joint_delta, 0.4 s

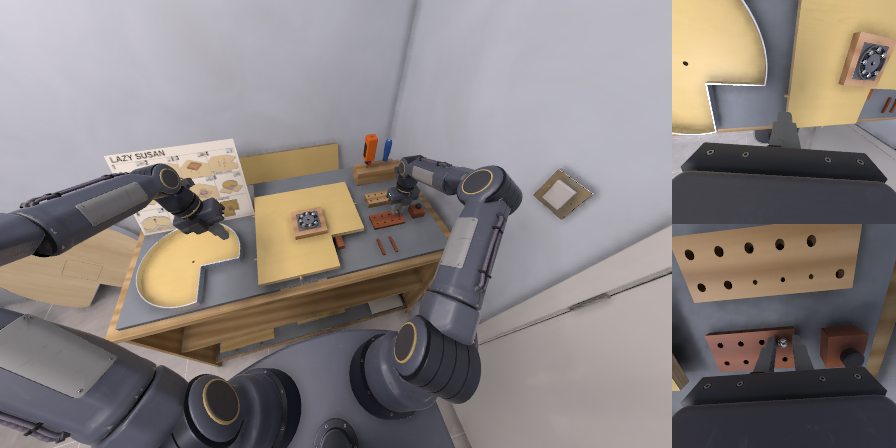R joints 33 56 23 62 -43 63 -2, 579 -411 45, 0 1 -100, 2 -100 -1, 23. L joints 25 31 32 91 -23 64 15, 495 209 200, 0 -26 -96, 2 -96 26, 0. Torso joints 552. Base. Head -14 52. Camera 47 -19 739, 60 -15 -79, -24 -97 0

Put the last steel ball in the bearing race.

R498500499502499498503500 L500500500500500500500501 B500500500
